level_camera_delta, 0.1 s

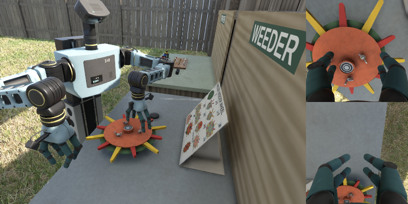R -263 421 418, 1 100 -2, -97 1 26, 30, tips 19 -23 131, 19 23 131, -19 23 131, -19 -23 131. L -55 493 733, 0 100 0, 68 0 -74, 105, tips 18 61 132, 19 -61 132, -19 -61 131, -19 61 132. Base. Camera 619, 1 46 89, 100 -3 0

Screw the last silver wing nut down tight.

R500500500500500500499t500500500i500500500m500499500r500500500 L502501496500478500481t500489499i500511499m500511499r500490499 B500500500
